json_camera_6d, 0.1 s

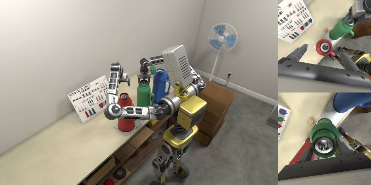R 42 -76 1605, 0 77 64, 99 -9 12, 71. L -133 -65 1365, 7 43 90, 99 11 -13, 110. Base. Camera 2106, 0 -77 -64
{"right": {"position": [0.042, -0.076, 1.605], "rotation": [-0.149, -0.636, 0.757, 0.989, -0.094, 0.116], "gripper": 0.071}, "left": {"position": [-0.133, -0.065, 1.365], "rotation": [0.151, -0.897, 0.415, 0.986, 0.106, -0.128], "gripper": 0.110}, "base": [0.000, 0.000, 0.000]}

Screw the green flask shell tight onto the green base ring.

{"right": {"position": [0.041, -0.076, 1.607], "rotation": [0.299, -0.614, 0.731, 0.954, 0.193, -0.228], "gripper": 0.062}, "left": {"position": [-0.134, -0.065, 1.365], "rotation": [0.150, -0.897, 0.415, 0.986, 0.106, -0.128], "gripper": 0.110}, "base": [0.000, 0.000, 0.000]}
